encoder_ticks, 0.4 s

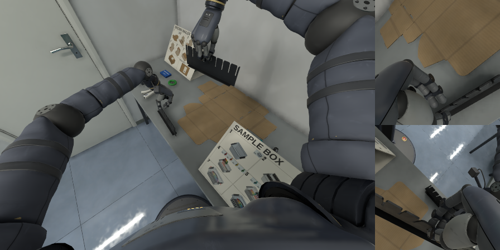R joints 113 31 -99 61 125 -102 -87, 580 -215 386, 17 -27 -95, -49 81 -32, 0, tips 14 37 125, 22 49 122, 6 50 120, -10 40 66, -22 39 59. L joints 79 9 -84 56 89 -67 -28, 622 -12 129, -7 23 -97, -29 92 25, 9, tips 15 -24 124, 21 -48 121, 4 -48 119, -10 -40 66, -21 -39 59. Torso joints 678. Base. Camera 122 -18 620, 57 -14 -81, -24 -97 0
3339,2397,922,2742,3472,892,1059,0,14,37,125,22,49,122,6,50,120,-10,40,66,-22,39,59,2952,2148,1093,2685,3064,1281,1730,9,15,-24,124,21,-48,121,4,-48,119,-10,-40,66,-21,-39,59,678,0,0,2048

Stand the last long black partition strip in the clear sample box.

3339,2397,922,2742,3472,891,1059,0,14,53,120,21,46,121,5,46,118,-10,40,66,-21,39,60,2945,2144,1092,2678,3061,1286,1727,9,15,-21,124,20,-45,119,4,-47,118,-10,-40,66,-21,-39,60,678,0,0,2048
